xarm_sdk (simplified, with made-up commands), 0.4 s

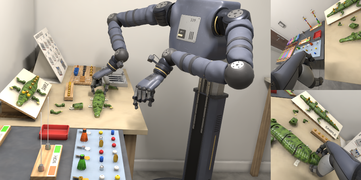R 387 -308 28, 0 0 -100, 90 -44 0, 23, tips 16 21 124, 15 72 125, 6 45 62, -10 43 56, -22 42 50. L 420 99 103, 0 0 -100, -100 0 0, 34, tips 15 -13 124, 15 -80 125, 6 -43 74, -10 -41 66, -21 -39 60. Base. Camera 1177 1019 527, -58 -76 -29, -80 59 9
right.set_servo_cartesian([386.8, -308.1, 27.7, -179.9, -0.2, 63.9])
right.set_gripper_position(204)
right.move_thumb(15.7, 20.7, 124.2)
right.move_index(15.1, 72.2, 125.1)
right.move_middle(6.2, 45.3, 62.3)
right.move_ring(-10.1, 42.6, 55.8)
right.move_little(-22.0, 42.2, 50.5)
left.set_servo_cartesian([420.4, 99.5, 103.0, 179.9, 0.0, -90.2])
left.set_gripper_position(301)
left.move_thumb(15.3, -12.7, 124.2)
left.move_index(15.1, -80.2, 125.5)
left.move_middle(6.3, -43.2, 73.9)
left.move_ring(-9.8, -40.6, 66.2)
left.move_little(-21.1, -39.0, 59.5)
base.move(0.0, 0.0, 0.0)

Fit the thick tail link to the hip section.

right.set_servo_cartesian([387.9, -307.0, 25.7, -179.9, -0.1, 63.9])
right.set_gripper_position(68)
right.move_thumb(17.9, 49.1, 115.3)
right.move_index(19.0, 44.2, 116.1)
right.move_middle(6.2, 45.4, 62.2)
right.move_ring(-10.6, 42.1, 56.5)
right.move_little(-21.6, 42.2, 50.3)
left.set_servo_cartesian([420.3, 99.6, 103.0, 179.9, 0.0, -90.2])
left.move_thumb(15.0, -12.5, 124.1)
left.move_index(14.7, -80.4, 125.4)
left.move_middle(6.3, -43.7, 73.4)
left.move_ring(-9.9, -40.6, 65.7)
left.move_little(-21.5, -38.7, 59.0)
